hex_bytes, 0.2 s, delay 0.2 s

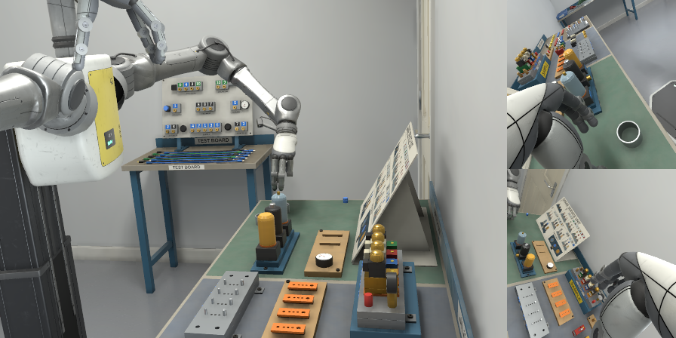R -216 13 857, 0 100 0, 93 0 36, 104, tips 9 -10 133, 25 112 135, 7 113 135, -11 113 131. L 41 421 1529, -11 99 0, 8 1 100, 54, tips 13 -16 134, 25 -86 136, 7 -86 135, -11 -43 71. Base. Camera 535, -2 24 97, 100 8 0

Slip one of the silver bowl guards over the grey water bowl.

8008008008008008000008008008008008008008008008008008008007B38DE93182282D6C579F800800800800800800800800800800800800800800800
